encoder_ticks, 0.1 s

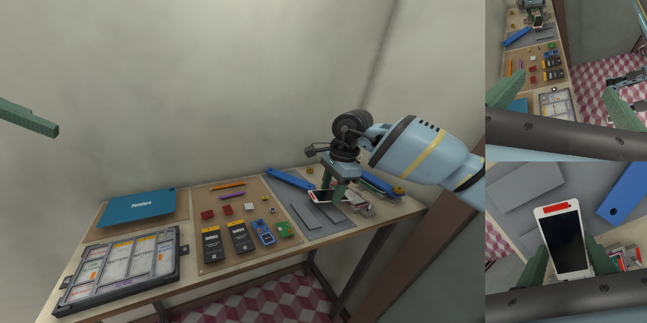R joints 121 43 -78 79 -93 102 -54, 601 -312 51, 0 0 -100, 100 -2 0, 53. L joints 108 59 -25 111 -51 91 -39, 404 227 298, 8 -81 -58, -95 12 -29, 110. Torso joints 343. Base. Camera 225 -9 386, 87 -9 -49, -10 -100 0
3427,2542,1165,2943,993,3208,1435,53,3273,2721,1760,3311,1469,3080,1604,110,343,0,0,2048

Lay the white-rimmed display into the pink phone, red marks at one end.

3424,2550,1172,2916,981,3206,1647,45,3273,2721,1760,3311,1469,3080,1604,110,343,0,0,2048
